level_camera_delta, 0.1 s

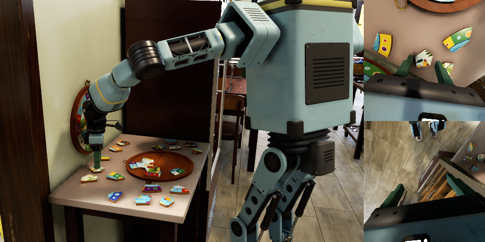R 344 239 1544, 0 100 0, -85 0 -53, 110. L -298 530 1148, 0 100 0, 18 0 -98, 57. Base. Camera 569, 1 30 95, 100 -4 0

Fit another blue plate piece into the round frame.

R500500500 L495503500500493500500 B500500500
